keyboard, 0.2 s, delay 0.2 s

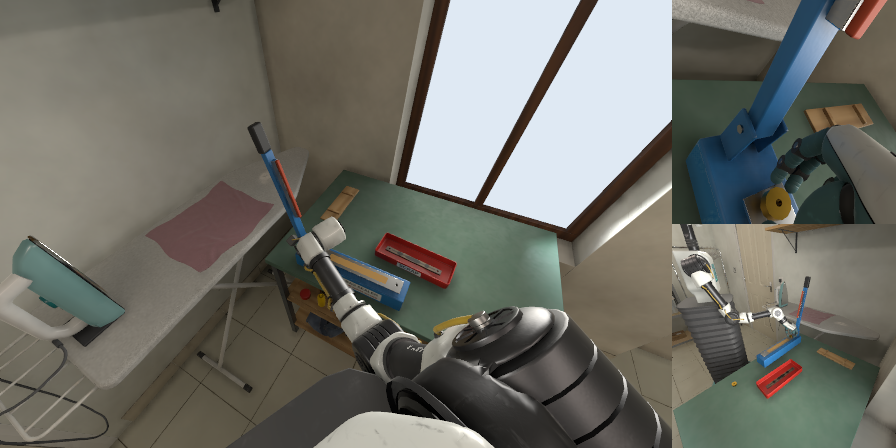R -52 696 541, 0 100 -1, -21 1 98, 32, tips 15 24 125, 24 70 125, 6 70 125, -10 40 61, -22 39 55. Base. Head -33 46. Camera 793, 0 72 69, 100 0 0

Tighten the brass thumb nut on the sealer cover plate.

> q20 index -1 0 0
